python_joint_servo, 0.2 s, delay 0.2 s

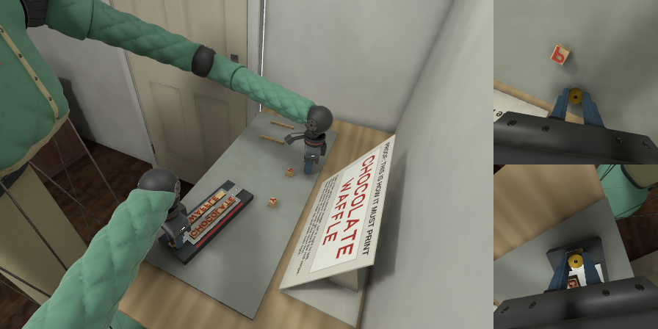R joints 64 48 -101 129 -123 79 -145, 488 -138 56, -1 0 -100, -77 63 1, 25. L joints 55 31 -67 75 60 -86 31, 890 199 24, 0 0 -100, 15 99 0, 25. Torso joints 870. Base. Camera 697 -542 709, -3 74 -67, 100 5 1
right.servo_j([1.122, 0.842, -1.761, 2.259, -2.146, 1.371, -2.524])
right.gripper.move(0.025)
left.servo_j([0.965, 0.533, -1.168, 1.305, 1.054, -1.494, 0.538])
left.gripper.move(0.025)
torso.move(0.870)
base.move(0.000, 0.000, 0.000)

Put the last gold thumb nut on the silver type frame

right.servo_j([1.122, 0.842, -1.762, 2.259, -2.145, 1.372, -2.524])
right.gripper.move(0.019)
left.servo_j([0.981, 0.547, -1.154, 1.343, 1.065, -1.531, 0.553])
left.gripper.move(0.019)
